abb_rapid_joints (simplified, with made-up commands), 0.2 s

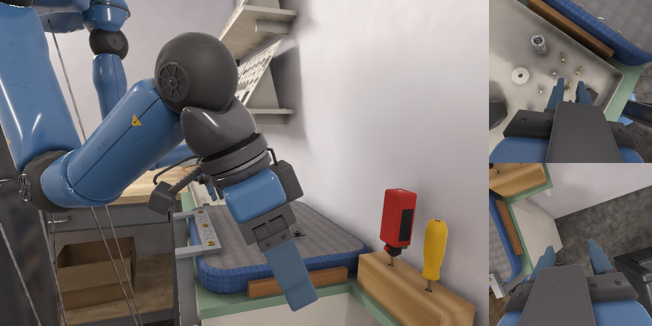R joints 34 21 102 16 -102 -34, 549 -459 200, 42 4 -91, 10 -99 0, 64. L joints 43 -3 98 38 -97 -90, 417 338 42, 39 -48 -79, -78 -63 0, 26. Torso joints 804. Base. Camera 491 -733 368, 3 98 -17, 100 -3 1
T_ROB_R: MoveAbsJ [34.0,21.0,101.6,16.2,-102.3,-33.7], v10, fine, tool0;
T_ROB_R: g_MoveTo 64.2;
T_ROB_L: MoveAbsJ [42.6,-2.7,98.2,38.3,-96.8,-89.5], v10, fine, tool0;
T_ROB_L: g_MoveTo 25.7;
Set_torso [804.3];
Set_base [0.0,0.0,0.0];

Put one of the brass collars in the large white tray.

T_ROB_R: MoveAbsJ [34.1,21.0,101.5,16.3,-102.3,-33.8], v10, fine, tool0;
T_ROB_L: MoveAbsJ [42.3,-4.1,105.0,37.8,-100.2,-84.8], v150, fine, tool0;
T_ROB_L: g_MoveTo 33.7;
Set_base [-0.1,0.1,0.0];
